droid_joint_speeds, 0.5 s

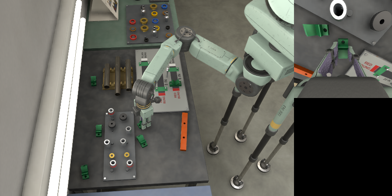R joints 69 98 -87 106 -81 90 -146, 697 -126 21, 0 1 -100, 6 -100 -1, 26. Torso joints 618. Base. Camera 998 522 1165, -26 -54 -80, -89 45 -1

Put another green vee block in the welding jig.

[0.48, 0.05, 0.09, 0.09, 0.08, 0.05, 0.14, 1.00, 0.000, 0.000, 0.000, 0.000]
